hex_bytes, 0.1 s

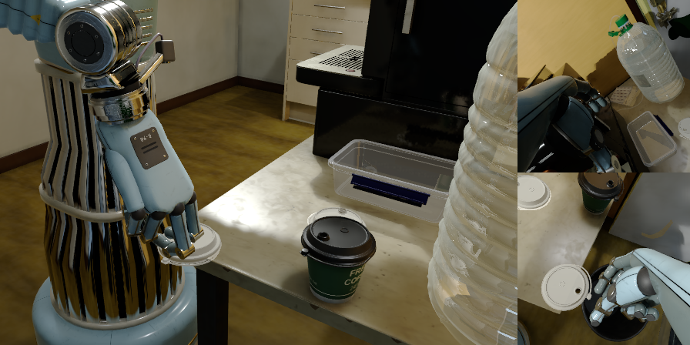R -123 333 546, -39 76 52, 62 64 -46, 33, tips 16 64 127, 25 113 128, 7 114 127, -9 63 71, -20 60 62. L 81 -41 889, 0 100 0, -85 0 52, 108, tips 16 -23 126, 25 -155 127, 6 -155 127, -11 -156 122, -28 -156 103. Camera 410, 2 43 90, 100 -4 0

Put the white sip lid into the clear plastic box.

7B881680B89890096AAE3800800800800800800800800800800800800800800800801800800800800800000800800800800800800800800800800800800800800800
